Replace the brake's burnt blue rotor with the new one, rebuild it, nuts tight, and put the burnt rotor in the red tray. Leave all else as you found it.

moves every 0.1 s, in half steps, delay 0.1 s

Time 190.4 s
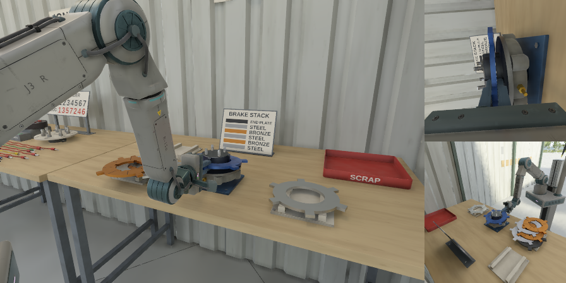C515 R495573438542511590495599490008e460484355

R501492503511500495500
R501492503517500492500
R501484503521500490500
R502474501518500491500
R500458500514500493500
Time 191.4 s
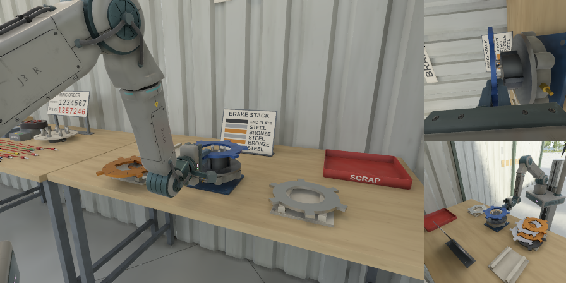C515 R495561438542502591499600498008e457478352

R502472497
hold
R501492498
hold
hold
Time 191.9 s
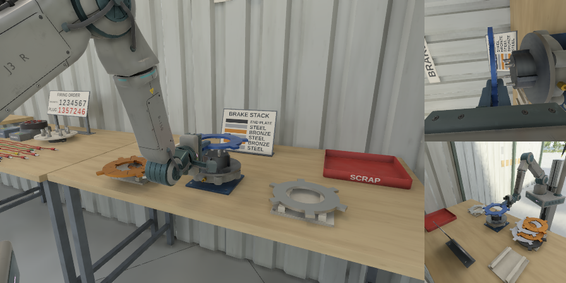C515 R495557438542502591499600498008e456475350

hold
R498490499
hold
hold
R498490499
hold
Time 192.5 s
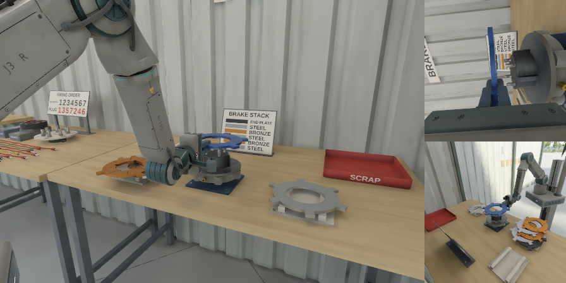C515 R495556438542502591499600498008e456475350

hold
R519492493507504497500
R542492487505510496500
R573492477504518498500
R595492470504522498500
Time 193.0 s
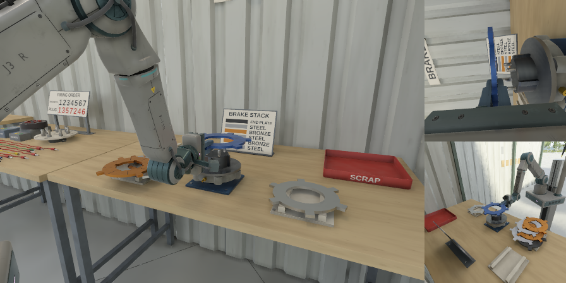C515 R499556437545503589499600498008e457475350

R613490465504526498500
R618490464504528498500e524516497
R619488462503528499500e523518498
R619488462501528498500
R619488462502528497500
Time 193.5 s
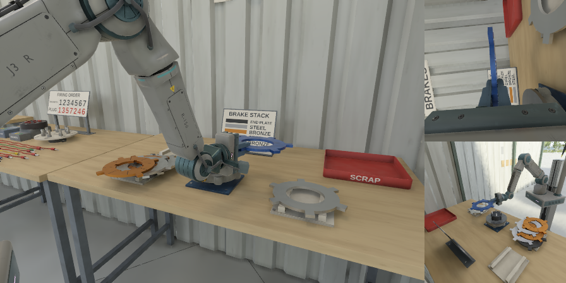C515 R532556428567508573495600494008e464478347

R618490461502528497500
R617490463502528497500
R619488459502528497500
R619486459502528497500
R619488459502528497500
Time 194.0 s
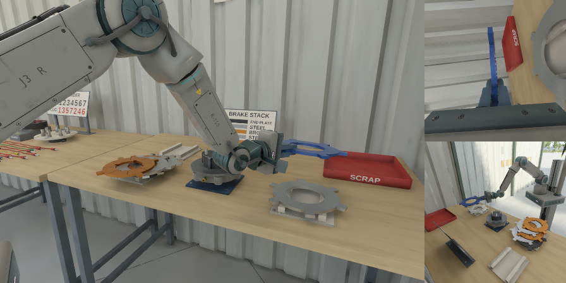C515 R561556419583512554490599493008e469483346

R618488461502528497500
R615488462502528497500
R608486462503526495500
R598486465502524494500
R576488474500518493500
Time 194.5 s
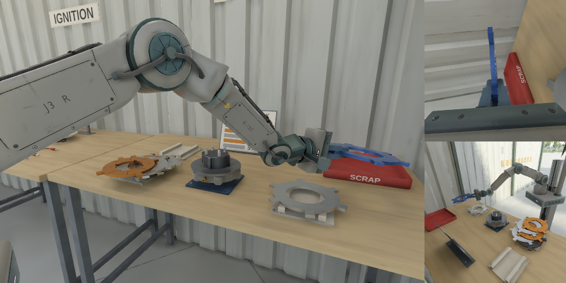C515 R595555409595517528484599496008e479501349

R549488485500512493500
R522486493
R507486497
hold
hold
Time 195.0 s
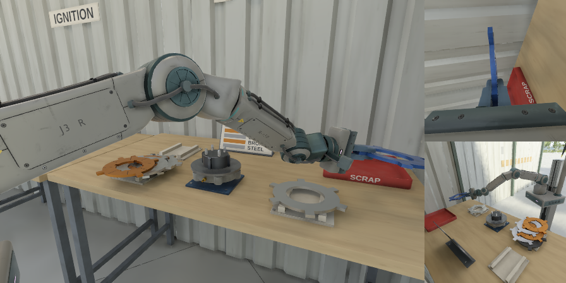C515 R605555405596517520483599496008e482507349

B501500500
R500488500503500492500 B508500502
B520500507
B534500513
B545501519
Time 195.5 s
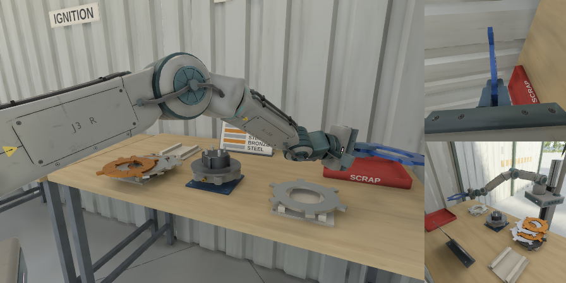C515 R609555412596517522484599496008e487507354

R499494504 B554501523
R497492505 B560502524
R499492502501500491500 B563502523
R500492500502500489500 B561501522
B555501519
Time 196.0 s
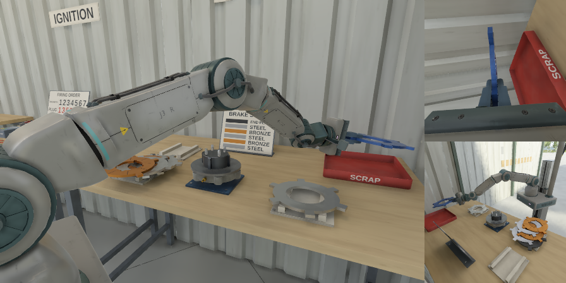C515 R622555451594516531485599495008e505508381

B547501517
R499486497503502492500 B536501514
B523500508
B509500502
R497488493503500492500
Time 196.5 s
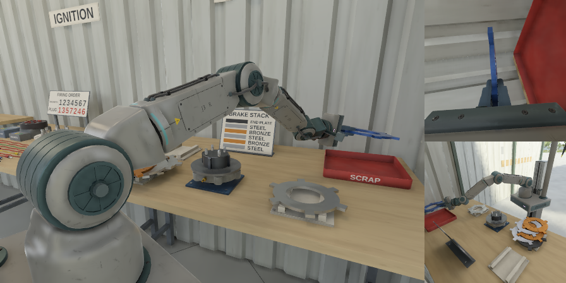C515 R628555470593515534486599495008e514508395

hold
hold
hold
R500490500503500492500
hold
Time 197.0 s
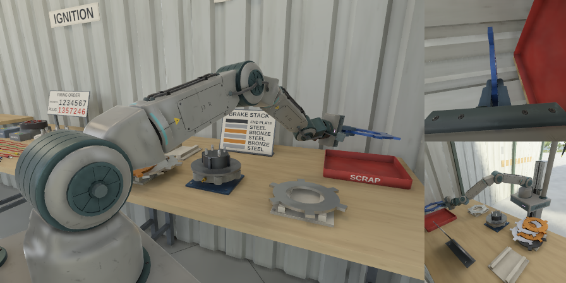C515 R628555469593515534486599495008e514508395

hold
hold
R499530490
R501564484503502495500
R505574489498502506500
R508540498496502514500
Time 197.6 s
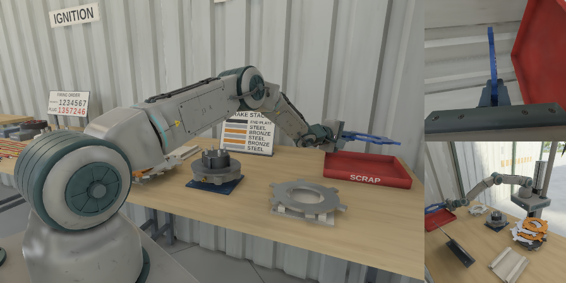C515 R628566467593516533485599495008e516514396

R508522503496500514500
R509528504494500513500
R509528504496500509500
R507512504499500504500
R503502502
